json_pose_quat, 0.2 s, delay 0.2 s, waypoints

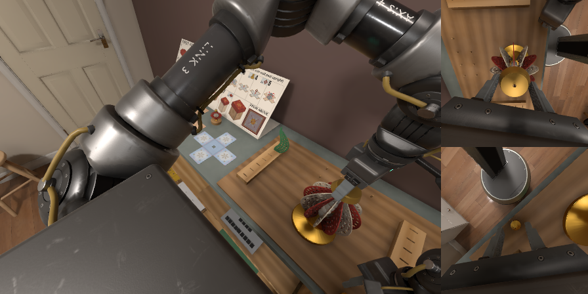R 343 -149 73, -17 11 -98, 54 84 0, 44. L 469 -5 232, -1 0 -100, -96 29 0, 63. Base. Camera 105 58 594, 48 50 -72, 72 -69 0
{"right": {"position": [0.343, -0.149, 0.073], "rotation": [0.099, -0.277, -0.955, -0.029], "gripper": 0.044}, "left": {"position": [0.469, -0.005, 0.232], "rotation": [0.002, 0.594, -0.805, -0.001], "gripper": 0.063}, "base": [0.000, 0.000, 0.000]}

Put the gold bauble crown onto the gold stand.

{"right": {"position": [0.344, -0.149, 0.032], "rotation": [0.100, -0.285, -0.953, -0.030]}, "left": {"position": [0.470, -0.005, 0.213], "gripper": 0.061}, "base": [0.000, 0.000, 0.001]}
